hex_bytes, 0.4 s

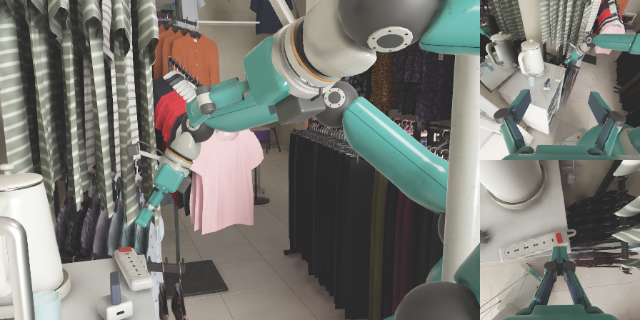R -214 295 964, -53 84 -10, -18 0 98, 0. L -8 37 534, -50 39 77, 83 -5 56, 96. Camera 386, 0 17 98, 100 2 0

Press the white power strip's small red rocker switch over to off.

84D7F0852800800800FFF800800800800800800000
